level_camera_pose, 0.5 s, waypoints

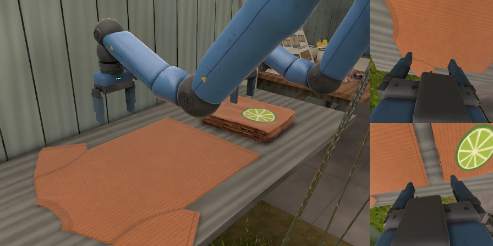R 216 460 1218, 0 100 0, 70 0 72, 94. L -195 395 909, 0 100 0, 70 0 72, 94. Base. Camera 652, 0 42 91, 100 0 0
R554615555500600500570500572094 L451599477500600500570500572094 B500500500

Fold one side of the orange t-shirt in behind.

R554615554500600500570500572094 L451598477500600500570500572094 B499502499
